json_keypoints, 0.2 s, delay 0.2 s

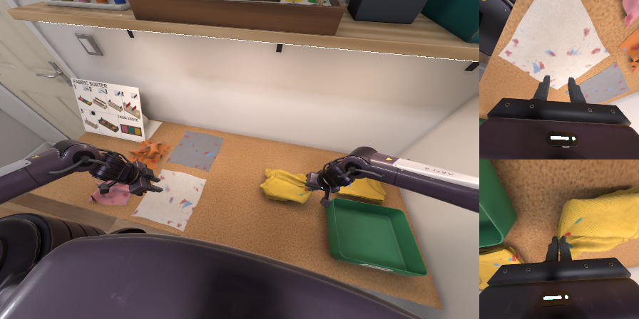R 501 -202 74, 21 9 -97, 0 100 9, 4. L 325 412 131, 26 -17 -95, 75 65 9, 36. Base. Camera 125 20 710, 57 15 -81, 26 -97 0
{"right": {"points": [476.2, -212.3, 190.4, 501.5, -213.4, 72.5, 501.4, -189.9, 74.6]}, "left": {"points": [293.6, 432.7, 245.2, 345.9, 430.6, 133.7, 303.6, 394.0, 128.7]}, "base": [0.0, 0.0, 0.000]}

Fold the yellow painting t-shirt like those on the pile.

{"right": {"points": [476.7, -216.2, 184.9, 501.6, -214.1, 67.0, 501.6, -191.9, 69.5]}, "left": {"points": [293.7, 432.9, 245.2, 345.9, 430.7, 133.6, 303.7, 394.1, 128.6]}, "base": [-0.2, 0.1, 0.000]}
